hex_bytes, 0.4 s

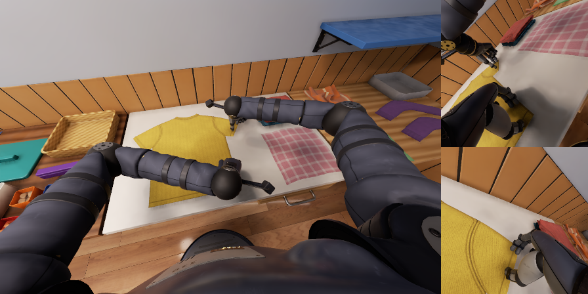R 68 518 520, 0 100 1, 34 -1 94, 35, tips 15 22 124, 24 73 125, 7 72 125, -10 40 66, -21 39 60. L 48 517 237, 0 100 0, -18 0 -98, 33, tips 15 -24 124, 23 -71 125, 6 -72 125, -10 -40 66, -21 -39 59. Base. Head -11 53. Camera 1334, 0 80 60, 100 0 0

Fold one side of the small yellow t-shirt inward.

8017FD805800800800D477FD82D7F87FD7D47FA7FC7D87FC8017FF7DC80A8077DB8007FE812800800800E288017DB8037FE83E7FC80083B7FC8018017D180C7F97DB800800800800800
